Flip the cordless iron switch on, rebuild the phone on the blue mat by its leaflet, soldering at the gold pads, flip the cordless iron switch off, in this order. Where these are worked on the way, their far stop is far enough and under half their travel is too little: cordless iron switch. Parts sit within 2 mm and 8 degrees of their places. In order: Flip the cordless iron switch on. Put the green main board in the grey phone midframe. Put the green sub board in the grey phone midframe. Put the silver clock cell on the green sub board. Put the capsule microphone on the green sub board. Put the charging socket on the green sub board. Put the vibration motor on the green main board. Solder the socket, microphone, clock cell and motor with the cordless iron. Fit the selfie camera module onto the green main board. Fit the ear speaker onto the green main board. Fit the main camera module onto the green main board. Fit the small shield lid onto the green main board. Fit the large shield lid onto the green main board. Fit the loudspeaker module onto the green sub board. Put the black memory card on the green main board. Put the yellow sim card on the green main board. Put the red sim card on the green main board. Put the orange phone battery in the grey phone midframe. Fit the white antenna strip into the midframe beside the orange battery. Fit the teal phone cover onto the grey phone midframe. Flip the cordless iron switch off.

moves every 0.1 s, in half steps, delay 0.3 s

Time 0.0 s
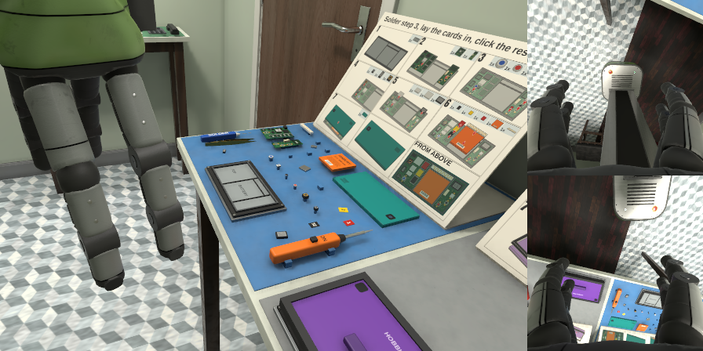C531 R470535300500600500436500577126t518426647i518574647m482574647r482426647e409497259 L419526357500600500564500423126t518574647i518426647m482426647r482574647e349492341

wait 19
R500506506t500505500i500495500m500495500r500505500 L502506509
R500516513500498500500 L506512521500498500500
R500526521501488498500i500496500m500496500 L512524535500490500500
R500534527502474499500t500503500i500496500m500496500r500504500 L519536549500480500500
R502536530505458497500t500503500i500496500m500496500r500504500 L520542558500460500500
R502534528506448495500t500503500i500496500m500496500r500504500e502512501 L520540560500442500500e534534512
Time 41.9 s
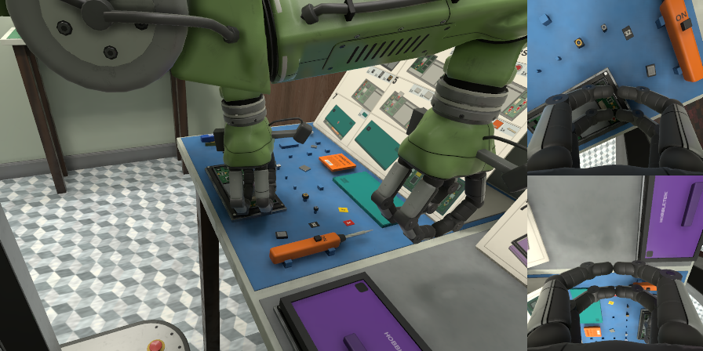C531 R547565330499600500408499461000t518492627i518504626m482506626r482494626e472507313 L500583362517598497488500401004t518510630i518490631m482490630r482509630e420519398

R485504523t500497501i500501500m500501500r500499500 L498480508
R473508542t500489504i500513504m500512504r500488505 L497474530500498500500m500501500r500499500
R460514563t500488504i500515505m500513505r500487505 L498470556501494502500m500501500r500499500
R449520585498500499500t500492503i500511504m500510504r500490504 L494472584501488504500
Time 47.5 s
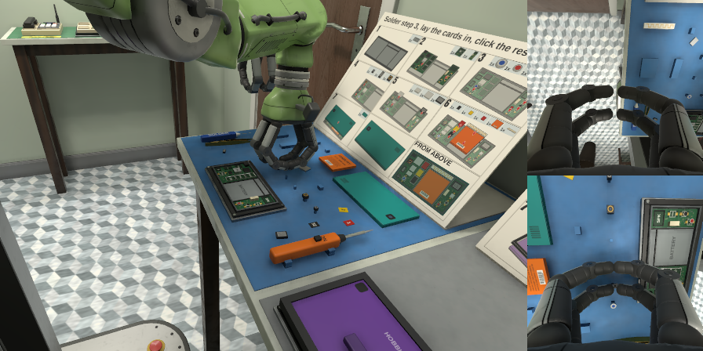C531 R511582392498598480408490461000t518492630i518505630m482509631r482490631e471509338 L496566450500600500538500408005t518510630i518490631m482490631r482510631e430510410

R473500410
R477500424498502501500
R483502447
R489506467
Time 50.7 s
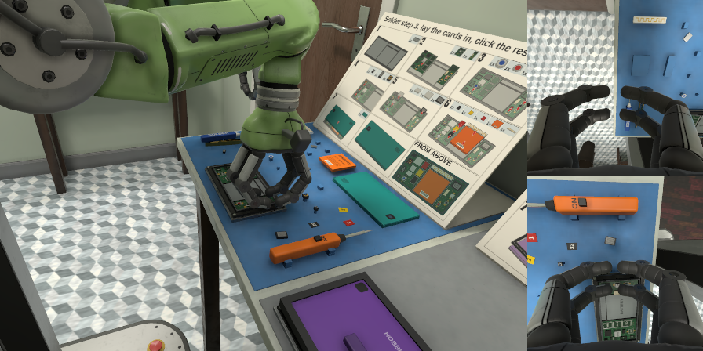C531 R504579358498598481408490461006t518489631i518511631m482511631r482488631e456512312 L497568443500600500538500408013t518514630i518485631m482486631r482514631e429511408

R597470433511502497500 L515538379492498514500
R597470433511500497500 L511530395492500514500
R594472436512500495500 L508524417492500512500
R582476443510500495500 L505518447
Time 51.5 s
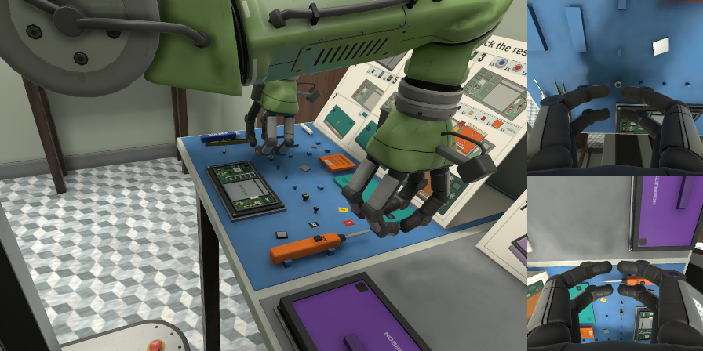C531 R542567333499600498408499461006t518489631i518511631m482511631r482489631e467508313 L502581404484599494539501408014t518515630i518485631m482485631r482515631e434514402

R501498498
hold
hold
hold
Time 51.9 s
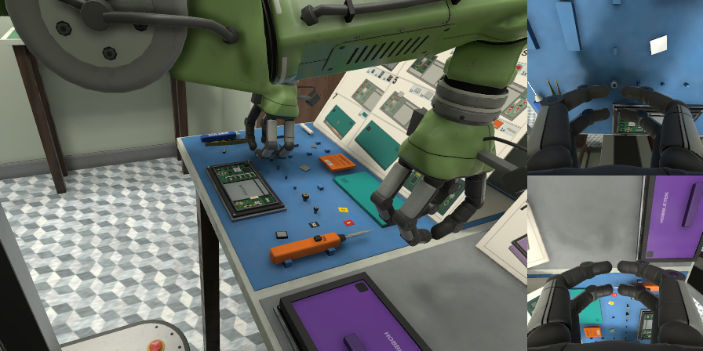C531 R547566330500600500408500461006t518489631i518511631m482511631r482489631e472507313 L502582403484598493539500408014t518515630i518485631m482485631r482515631e435514402

hold
L499500502
hold
L498500501
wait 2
L498506499
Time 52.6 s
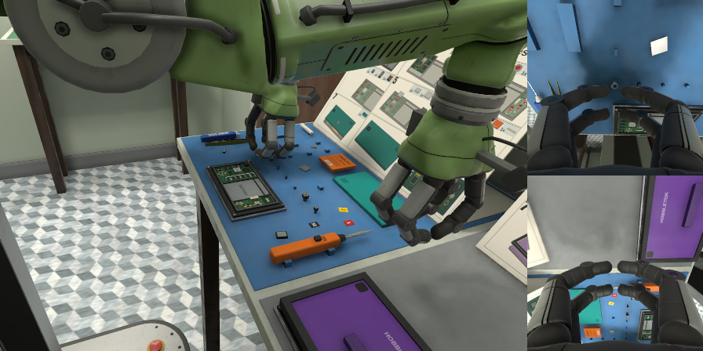C531 R547566330500600500408500461006t518489631i518511631m482511631r482489631e472507313 L502582404484598493539500408014t518515630i518485631m482485631r482515631e435514402

L498512499
L498512499
L498506501
L498502501
L498500499
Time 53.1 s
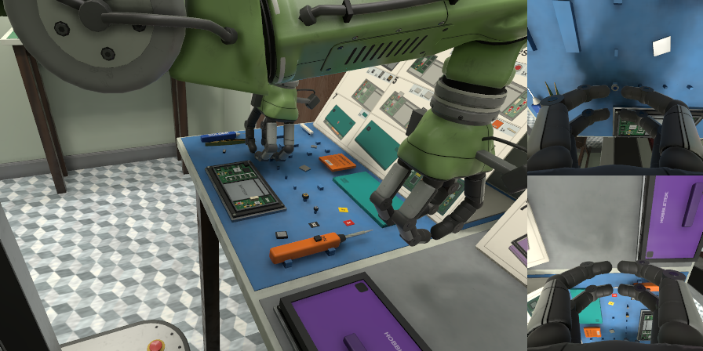C531 R547566330500600500408500461006t518489631i518511631m482511631r482489631e472507313 L502584404484598493539500408014t518515630i518485631m482485631r482515631e435515402

hold
Lt500497500i500503500m500503500r500497500
Lt500494500i500505500m500505500r500495500
Li500505500m500505500r500495500
L498500501t500496500i500505500m500505500r500495500
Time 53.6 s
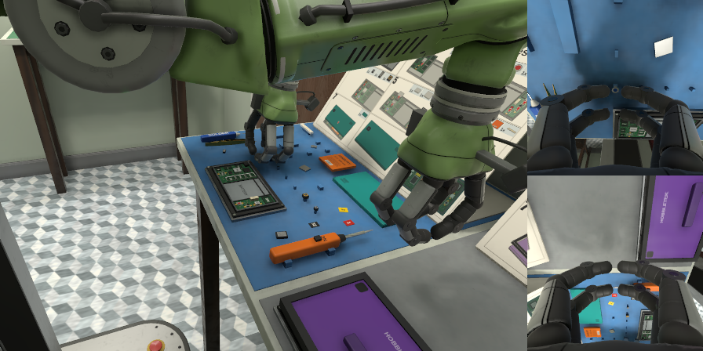C531 R547566330500600500408500461006t518489631i518511631m482511631r482489631e472507313 L502584404484598493539500408014t518515630i518485631m482485631r482515631e435515402

Lt500497500i500505500m500505500r500495500
Lt500501500i500500499m500505500r500495500
Lt500499498i500503497m500502498r500498498
Lt500497497i500506496m500504496r500496496
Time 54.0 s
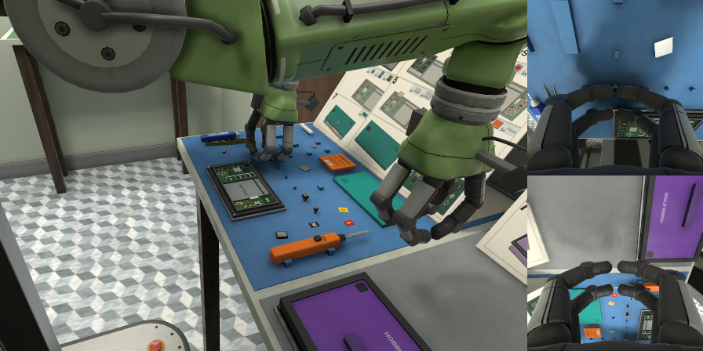C531 R547566330500600500408500461006t518489631i518511631m482511631r482489631e472507313 L502584404484598493539500408005t518510631i518489631m482490631r482510631e435515402

hold
Lt500496498m500504498r500496498
hold
hold
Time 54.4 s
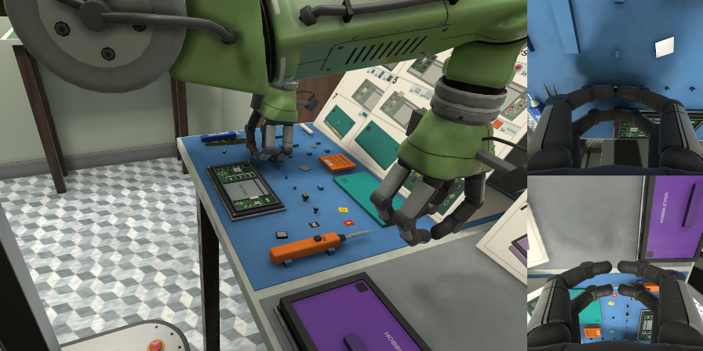C531 R547566330500600500408500461006t518489631i518511631m482511631r482489631e472507313 L501585404484598493539500408005t518510630i518490630m482494629r482506629e435515402

L498492499
L495484496
L477482480
L454484465
L431488446
L418494434
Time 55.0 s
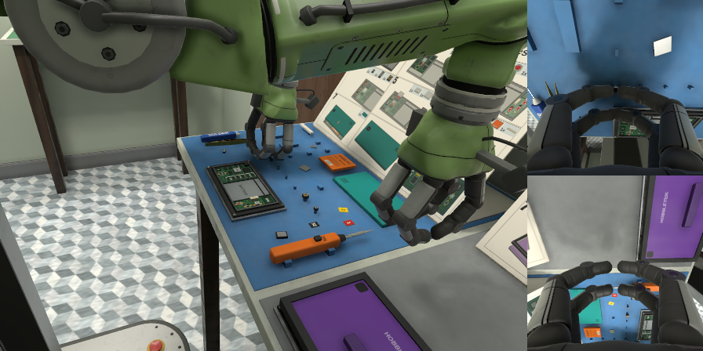C531 R547566330500600500408500461006t518489631i518511631m482511631r482489631e472507313 L501583403484598493539500408004t518510631i518490631m482494630r482506630e435515402

L419498436
L434500449
L458506467
L478510483
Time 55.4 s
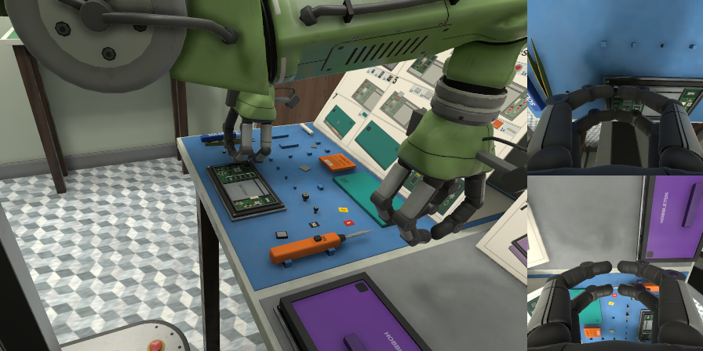C531 R547566330500600500408500461006t518489631i518511631m482511631r482489631e472507313 L489580393484599494539500408004t518510631i518490631m482494630r482506630e421516400

L490508493
hold
hold
hold
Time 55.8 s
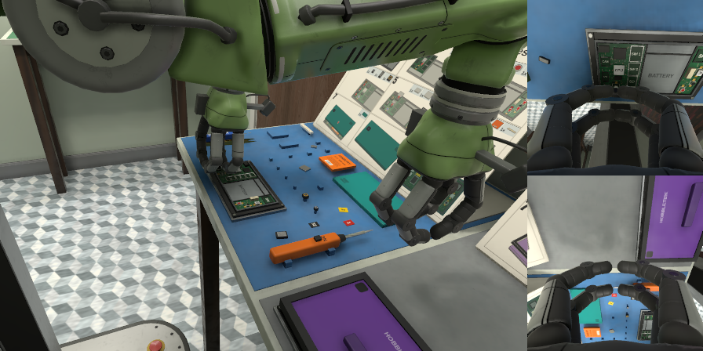C531 R547566330500600500408500461006t518489631i518511631m482511631r482489631e472507313 L479581386484599494539500408004t518510631i518490631m482494630r482506630e413516401

L498502499
L500504500
L500506500
L498506499
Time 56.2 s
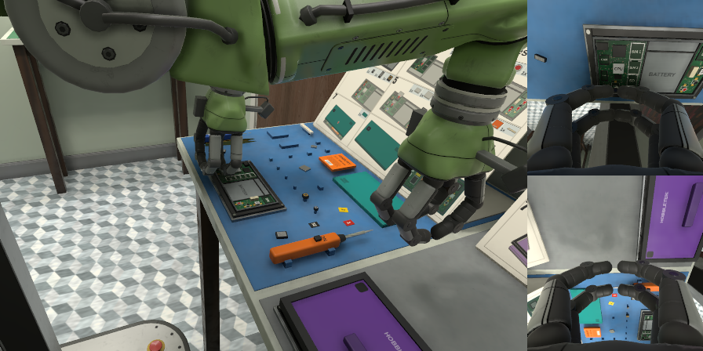C531 R547566330500600500408500461006t518489631i518511631m482511631r482489631e472507313 L479582385484598493539500408004t518510631i518490631m482494630r482506630e413516401

L498504501
L498502501t500497498i500505498m500503498r500497498
Lt500499499i500502499m500501499r500499499
L498500499t500501500i500499500m500499500r500501500
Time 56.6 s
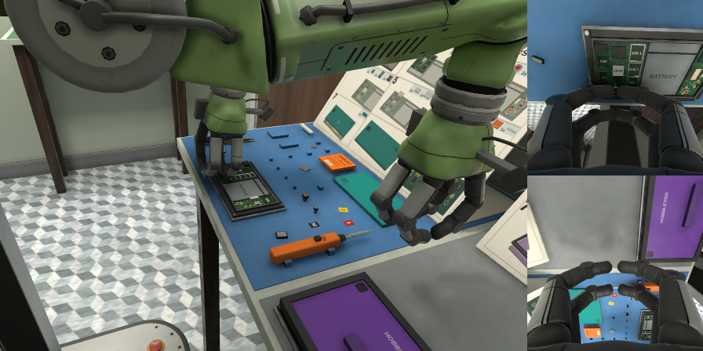C531 R547566330500600500408500461006t518489631i518511631m482511631r482489631e472507313 L479583385484598493539500408004t518510631i518490631m482494630r482506630e413517401

Lt500502500i500498500
Lt500503500i500497500m500498500r500502500
Lt500501500i500498500m500496500r500504500
hold
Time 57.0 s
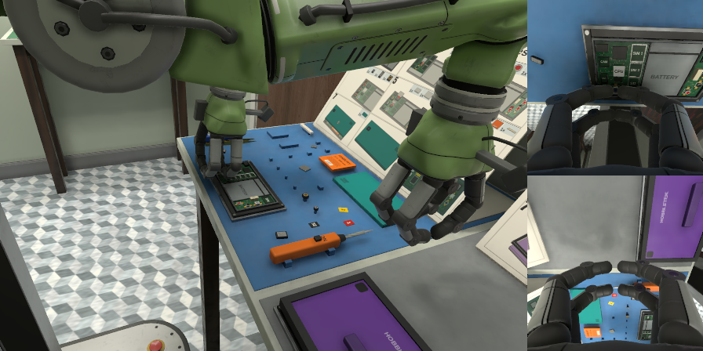C531 R547566330500600500408500461006t518489631i518511631m482511631r482489631e472507313 L479584385484598493539500408004t518510631i518490631m482493630r482507630e413517401

Lm500497501r500503501
hold
hold
R494502507t500494500i500506500m500505500r500495500 L497492503m500499500r500501500
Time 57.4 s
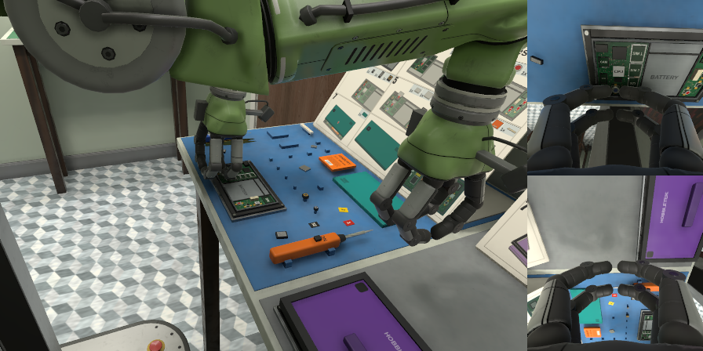C531 R547566330500600500408500461006t518489631i518511631m482511631r482489631e472507313 L479584385484598493539500408009t518512631i518488631m482490630r482510630e413517401

R490504514t500490500i500510500m500510500r500490500e496496501 L498486508501494498500t500502500i500498500m500497500r500503500
R483508522500504500500 L496486513501480498500t500508500i500492500m500492500r500508500
R476512530502508501500 L494492519500466500500t500510500i500491500m500490500r500510500
R471518533502520501500 L494496525500450500500
R470516531504530501500 L493498529500440500500i500496500
